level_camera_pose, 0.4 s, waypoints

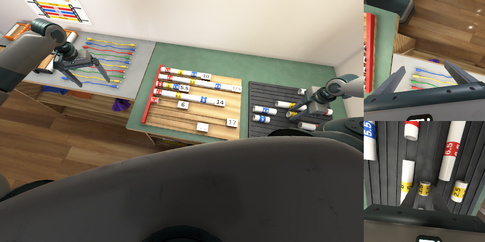R 604 698 325, 0 100 0, -18 0 -98, 42. L -446 585 455, 0 100 0, -98 0 -21, 128. Base. Head -12 68. Camera 1533, 0 93 38, 100 0 0
R651674331500600500482500402042 L388646364500600500402500479128 B500500500 E500500

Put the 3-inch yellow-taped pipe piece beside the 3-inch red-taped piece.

R651675331500600500482500402022 L389646364 E501500
